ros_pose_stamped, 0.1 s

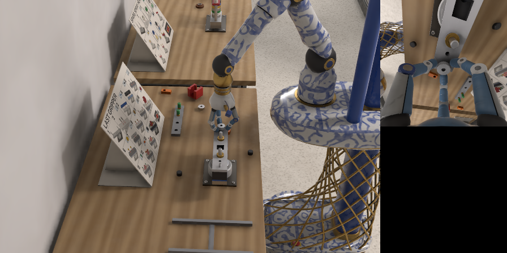R 421 219 991, 1 0 -100, 97 -25 1, 31, tips 0 -23 146, 21 11 147, -20 12 146. Base. Camera 408 1770 2142, 7 -80 -60, -100 -7 -2
pose: {position: {x: 0.4215, y: 0.2194, z: 0.9913}, orientation: {x: 0.791, y: 0.612, z: 0.001, w: 0.004}}
gripper: {position: 0.0310}
thumb: {thumb_x: 0.0000, thumb_y: -0.0234, thumb_z: 0.1464}
index: {index_x: 0.0211, index_y: 0.0112, index_z: 0.1465}
middle: {middle_x: -0.0201, middle_y: 0.0118, middle_z: 0.1460}
base: {forward: 0.0000, left: 0.0000, turn_left: 0.000}

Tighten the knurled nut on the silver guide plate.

pose: {position: {x: 0.4215, y: 0.2196, z: 0.9911}, orientation: {x: 0.627, y: 0.779, z: 0.002, w: 0.004}}
gripper: {position: 0.0313}
thumb: {thumb_x: 0.0000, thumb_y: -0.0237, thumb_z: 0.1464}
index: {index_x: 0.0209, index_y: 0.0120, index_z: 0.1465}
middle: {middle_x: -0.0205, middle_y: 0.0122, middle_z: 0.1460}
base: {forward: -0.0002, left: -0.0002, turn_left: 0.000}
